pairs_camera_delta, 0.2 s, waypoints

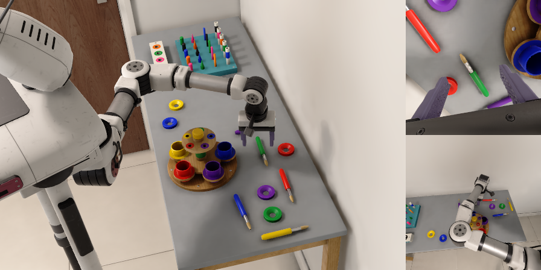R 176 22 1775, 11 68 73, -99 -1 15, 76. Base. Camera 1334, -10 -74 -67

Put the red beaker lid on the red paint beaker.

position x=+34 y=-12 z=+16 rotation rx=-1.2 ry=+6.6 rz=+6.3 | base forward=+0 left=+0 turn_left=+0.0
